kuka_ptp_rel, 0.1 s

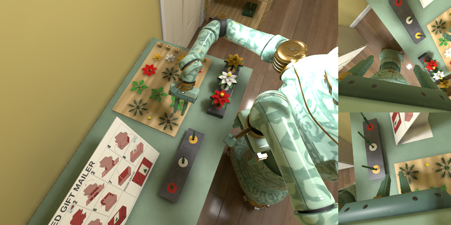R joints 91 62 -71 116 -117 82 -24, 548 -217 887, 30 39 -87, 79 -61 0, 23. L joints 137 18 -84 102 -99 122 -133, 412 28 1071, 0 0 -100, 0 -100 0, 110. Torso joints 185. Base. Camera 658 184 1696, -7 -45 -89, -97 24 -4

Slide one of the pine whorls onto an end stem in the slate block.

R: PTP_REL {A1 -0.48, A2 -0.42, A3 -0.06, A4 -4.65, A5 0.85, A6 -0.67, A7 -2.76}
